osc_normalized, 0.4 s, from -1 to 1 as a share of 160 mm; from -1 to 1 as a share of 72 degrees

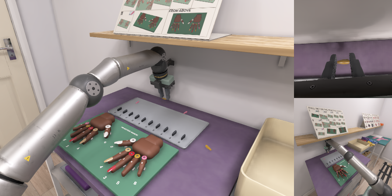R 807 81 39, 30 1 -95, 3 -100 0, 27. Base. Camera 125 -398 414, 68 60 -42, 65 -76 -2

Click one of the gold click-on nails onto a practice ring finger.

[-0.379, -0.002, 0.039, -0.012, 0.033, 0.221, 0.55, 0.000, 0.000, 0.000]
